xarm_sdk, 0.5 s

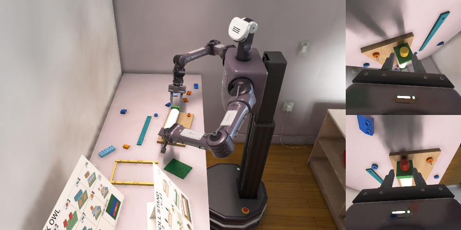R 410 -213 92, 8 42 -90, -98 18 -1, 50. L 447 113 83, 17 -73 -66, 88 -18 43, 48. Base. Camera 338 1364 1177, 5 -80 -60, -100 -5 -1
right.set_servo_cartesian([409.8, -213.0, 92.1, -179.6, 25.5, -100.4])
right.set_gripper_position(389)
left.set_servo_cartesian([447.3, 113.0, 82.9, 146.9, 37.7, 56.5])
left.set_gripper_position(372)
base.move(0.0, 0.0, 0.0)

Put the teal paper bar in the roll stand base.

right.set_servo_cartesian([486.8, -143.9, 129.0, -179.9, 27.1, -98.6])
right.set_gripper_position(427)
left.set_servo_cartesian([402.1, 93.8, 112.6, 150.0, 23.2, 46.1])
left.set_gripper_position(395)
base.move(0.0, 0.1, 0.0)
